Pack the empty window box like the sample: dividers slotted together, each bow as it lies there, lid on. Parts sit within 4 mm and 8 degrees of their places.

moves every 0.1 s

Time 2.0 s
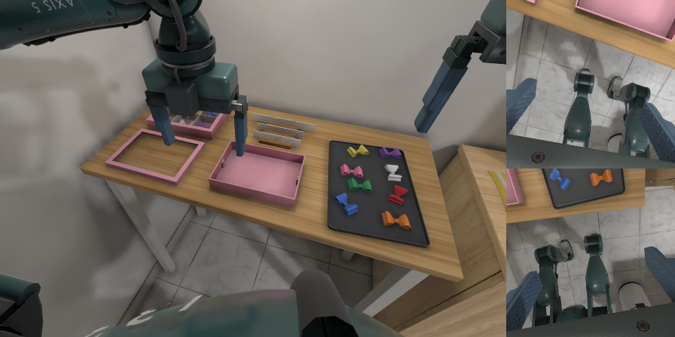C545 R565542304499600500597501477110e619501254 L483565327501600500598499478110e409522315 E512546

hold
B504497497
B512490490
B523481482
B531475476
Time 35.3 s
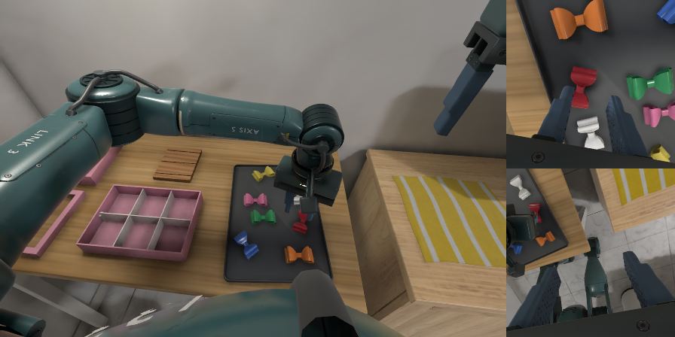C545 R565542304499600500597501477068e619501254 L528611325500600500409500542036e453548326 E512546

L506508501
hold
hold
hold
hold
L497506493499499500500
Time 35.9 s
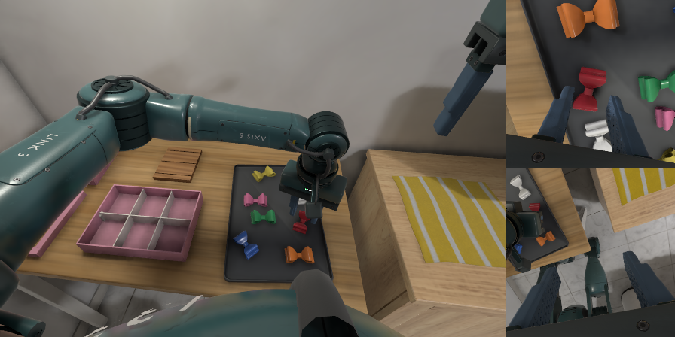C545 R565542304499600500597501477068e619501254 L530613325500600501410500543036e455549325 E512546

L495512487
L496517489
L499516495500499500500
L500510499
hold
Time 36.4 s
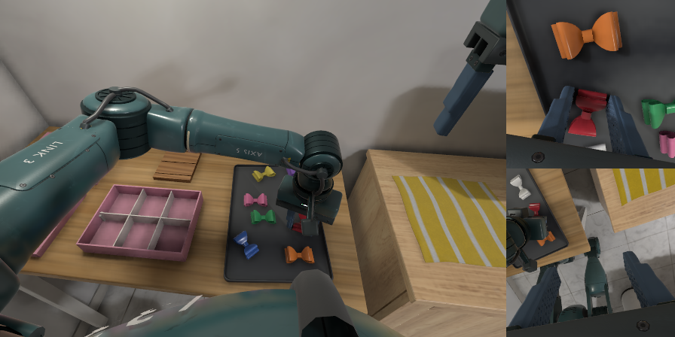C545 R565542304499600500597501477068e619501254 L528620321500600500409500541036e454553325 E512546

hold
L500500500500500500497
L500500500500500500496
hold
L500500500500500500497
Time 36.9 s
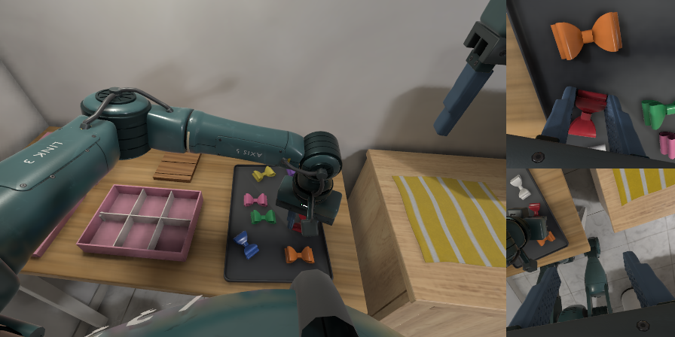C545 R565542304499600500597501477068e619501254 L528620321500600500409500541032e454553325 E512546

hold
hold
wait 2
L500500500500500500497
L500500500500500500496
hold
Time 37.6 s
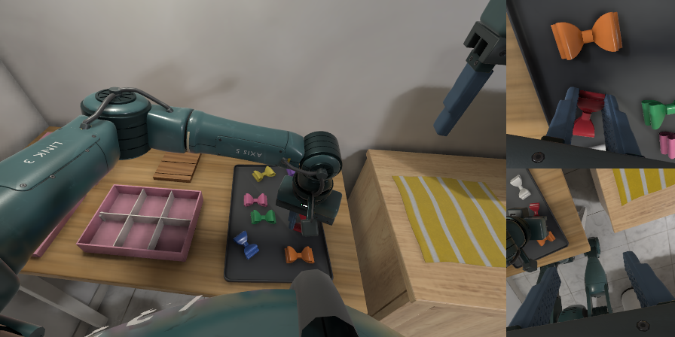C545 R565542304499600500597501477068e619501254 L528620321500600500409500541026e454553325 E512546

hold
hold
L500488500
L496475501500501500500
L481468503500508500500
L463469506500515500500
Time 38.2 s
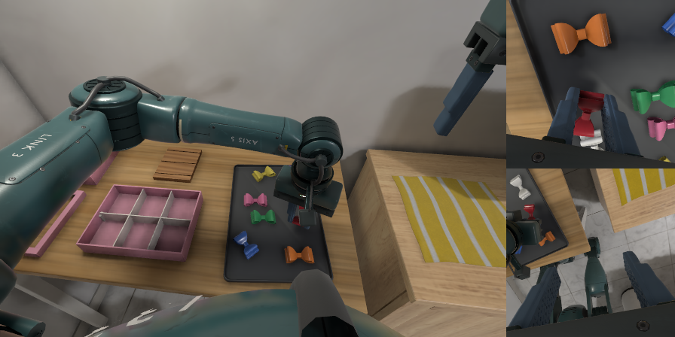C545 R565542304499600500597501477068e619501254 L525611322500600500411500546025e450548326 E512546

L448481508500518500500
L440493509500520500500
L438500509499521500500
L438500509499521501500
L437500508500521501500e443492478
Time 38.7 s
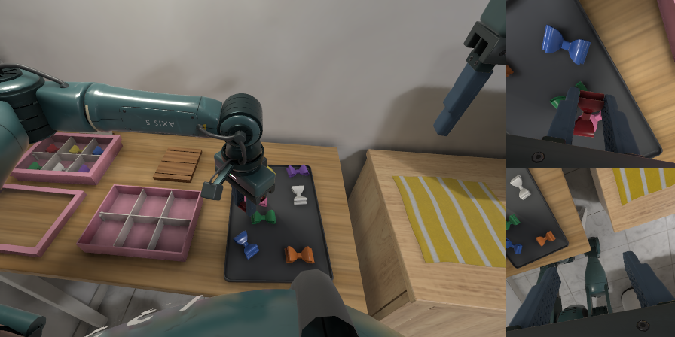C545 R565542304499600500597501477068e619501254 L498606326501600500430501571025e420544322 E512546

L437500509500521501500e444492473
L437500509500521500500e447493468
L437501509500521500500
L437500509500521501500
L438500509500521501500
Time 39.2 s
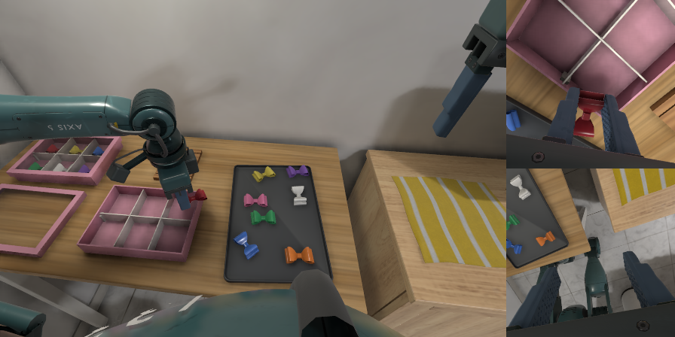C545 R565542304499600500597501477068e619502254 L462607332500600501465499594025e392541304 E512546

L437500510500522501500
L437501510500522500500
L439500509499521500500
L442501508500519501500
L456503507500514501500
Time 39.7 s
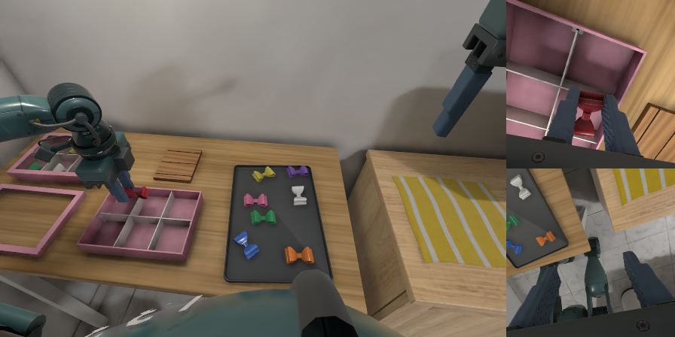C545 R565542304499600500597501477068e619501254 L429607337500600501501499600025e377540284 E512546

L470505505500509501500
L485504503500505500500
hold
hold
hold
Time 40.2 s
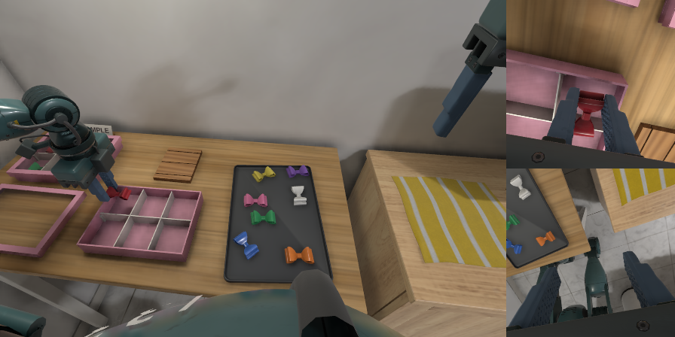C545 R565542304499600500597501477068e619501254 L421608338500600501510499600025e375540280 E512546

hold
hold
L501500500
hold
hold
hold
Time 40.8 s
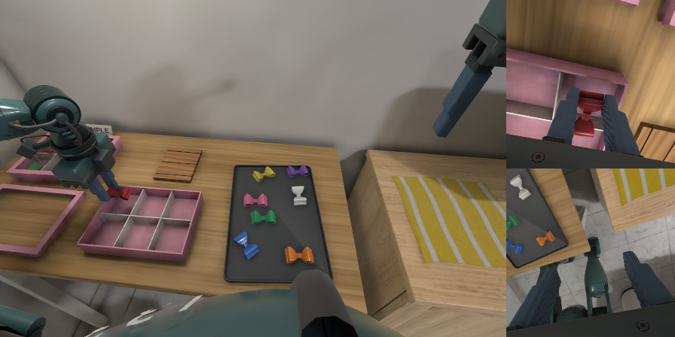C545 R565542304499600500597501477068e619501254 L421608338500600501510499600025e375540280 E512546

L500508500
L500518500
L500524500
L500523500
L500518500
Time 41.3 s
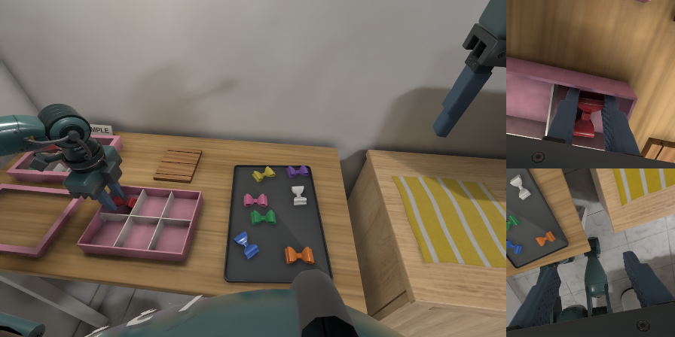C545 R565542304499600500597501477068e619501254 L422618338500600501510499600025e376541282 E512546

L500512500
L500506500
hold
hold
hold
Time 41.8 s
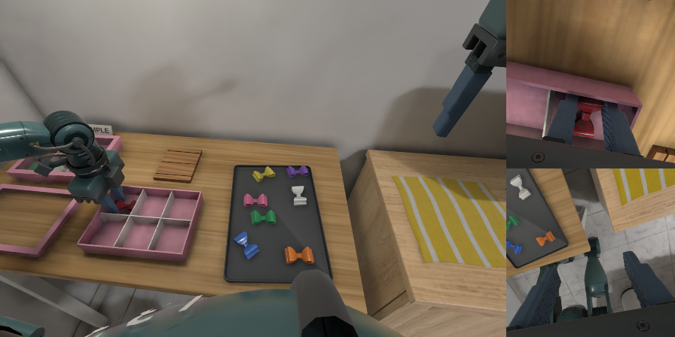C545 R565542304499600500597501477068e619501254 L422620338500600501510499600025e377542282 E512546

hold
hold
L499500500
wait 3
L500500500500500500511
hold
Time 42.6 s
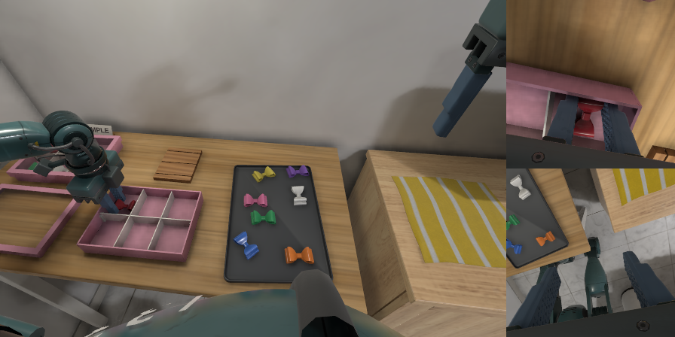C545 R565542304499600500597501477068e619501254 L421620338500600501510499600028e376542282 E512546

hold
hold
L500493500
L500479500
L509469501500503500500
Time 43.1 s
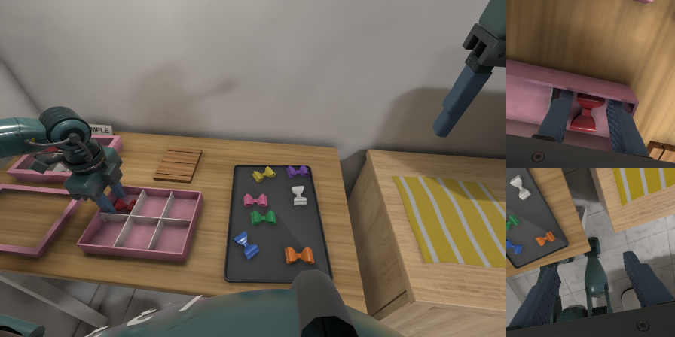C545 R565542304499600500597501477068e619501254 L421616338500600501510499600036e376541281 E512546

L525467503500510500500e505493513
L543475504500517500500e513493527
L557487506500522501500
L563499505499524501500
L566502506500525500500
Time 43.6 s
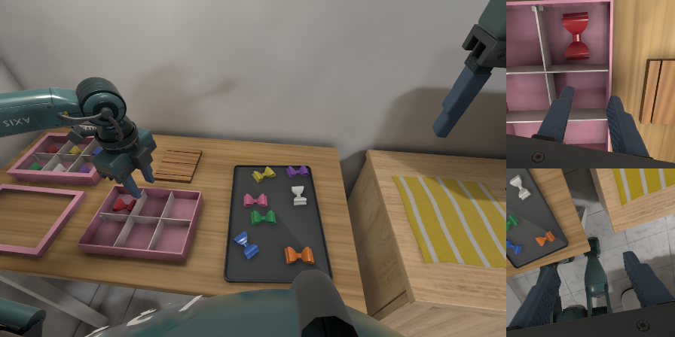C545 R565542304499600500597501477068e619502254 L444606340499600501540500592036e385539296 E512546

L566502506500525499500
L565501506500525499500
L566501505500525500500
L566501505500525500500e554499535
L566502506500525500500
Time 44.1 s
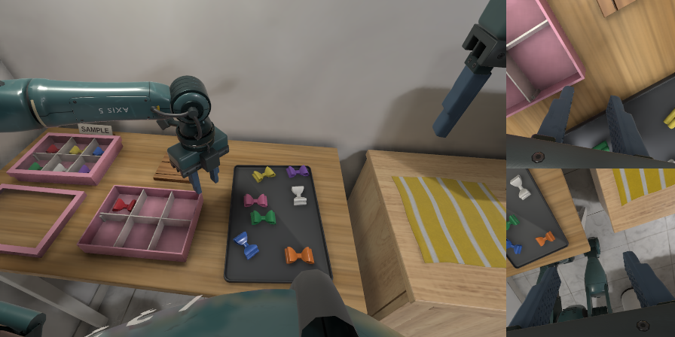C545 R565542304500600500597501477068e619501254 L479607343499600500576500565036e410541317 E512546

L566501507500525499500
L567501506500525499500
L567501506500525499500
L565503505500525500500
L562506505500524500500
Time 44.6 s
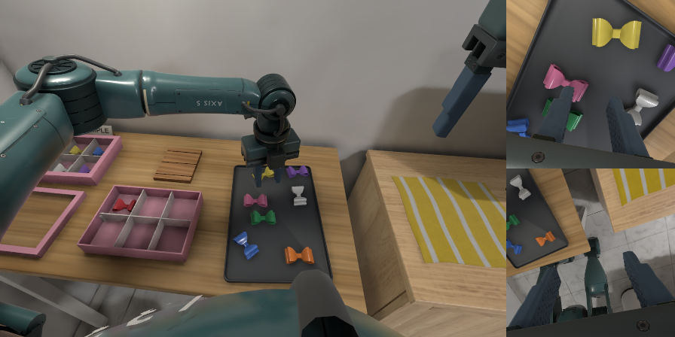C545 R565542304500600500597501477068e619501254 L514608345499600500597501524036e443543326 E512546

L552510505500520500500
L535515504501513499500
L518514503501507499500
hold
hold
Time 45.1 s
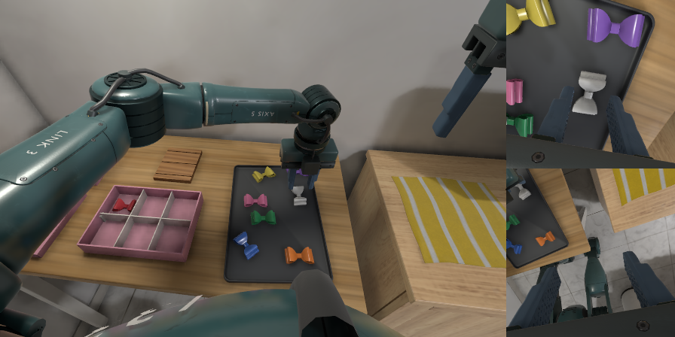C545 R565542304499600500597501477068e619502254 L531614347500600500600500502036e460547325 E512546

L499500500
hold
L499504503
L498510508500499500500
L498515509500498500500
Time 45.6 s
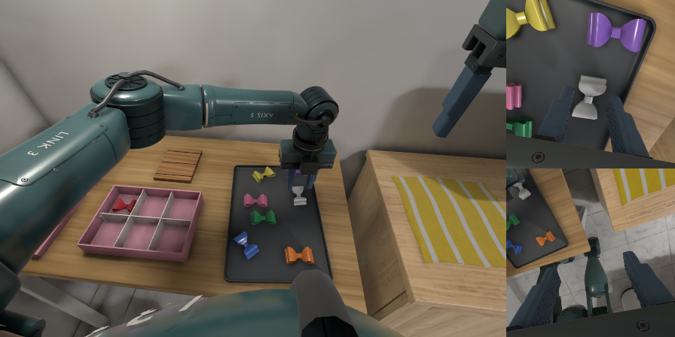C545 R565542304499600500597501477068e619502254 L530615348500600500600500503036e460548325 E512546

L499516505
L500513501
hold
hold
hold
L500500500500500500497
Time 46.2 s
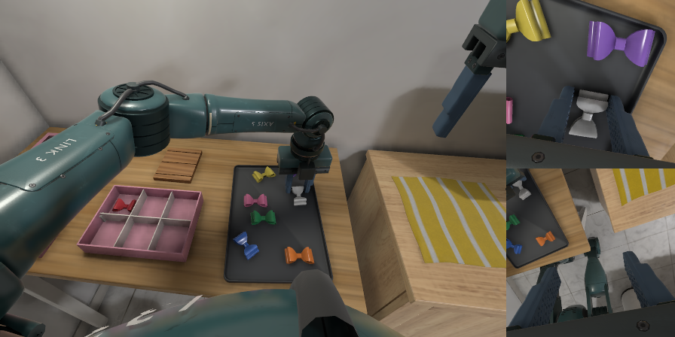C545 R565542304499600500597501477068e619502254 L530620349500600500600500504036e461550324 E512546

L500500500500500500496
hold
L500500500500500500497
hold
hold
hold
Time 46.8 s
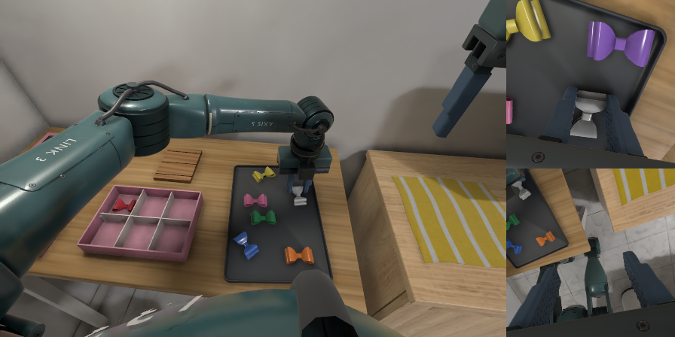C545 R565542304499600500597501477068e619502254 L530620349500600500600500504029e461550324 E512546

L500500500500500500497
L500500500500500500496
hold
hold
L500486500
